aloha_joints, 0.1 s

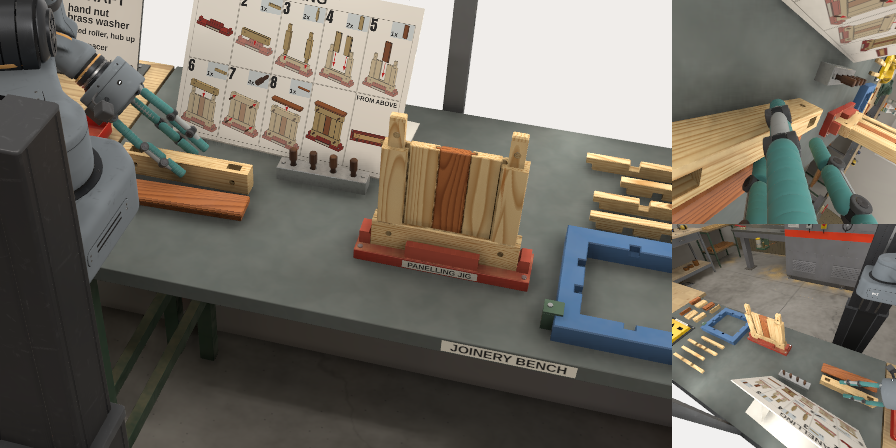R joints -36 13 79 94 -79 63 5, 510 -1 853, -1 -77 -63, 87 -32 38, 53. Torso joints 867. Base. Camera -828 -593 1914, 74 18 -64, 26 -97 3
[-0.625, 0.228, 1.374, 1.644, -1.376, 1.100, 0.079, 0.42, 0.867, 0.000, 0.000, 0.000]

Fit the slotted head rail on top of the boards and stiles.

[-0.621, 0.226, 1.404, 1.625, -1.384, 1.090, 0.096, 0.42, 0.868, 0.000, 0.000, 0.000]
